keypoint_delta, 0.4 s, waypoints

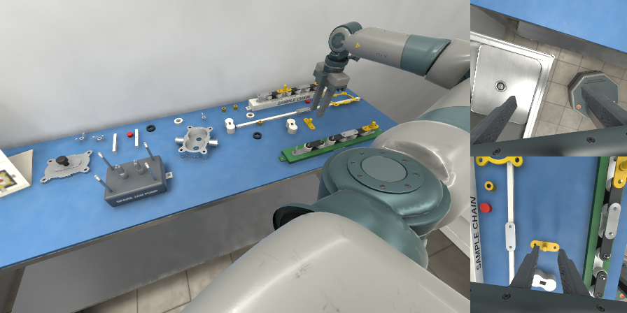R 327 455 629, 1 100 0, 25 -1 -97, 37. L -618 224 -124, 0 100 0, 72 0 70, 128. Base. Head -44 49. Camera 530, 0 76 65, 100 0 0

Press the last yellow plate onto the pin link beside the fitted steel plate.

R492513506501500502501500502 L500500499500500500500501500 B499500500 E501500
